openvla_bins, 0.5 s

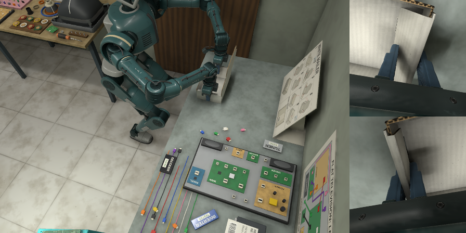R 184 -102 1446, 8 58 81, 35 -78 52, 8. L 252 -269 1536, 6 61 79, 36 -75 56, 29. Base. Camera 1876, -7 -58 -81

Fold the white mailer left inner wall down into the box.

128 128 128 128 128 128 0 130 123 130 171 140 116 40 128 128 128
